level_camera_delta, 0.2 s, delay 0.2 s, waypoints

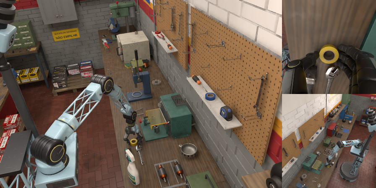R -203 1453 1539, -1 100 0, 95 1 30, 58, tips 0 -42 176, 30 38 178, 0 39 178, -30 38 178. Camera 1476, -5 54 84, 100 10 0

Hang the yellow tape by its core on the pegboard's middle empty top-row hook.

R500500500500500500481t500535490i500480496m500474494r500480496
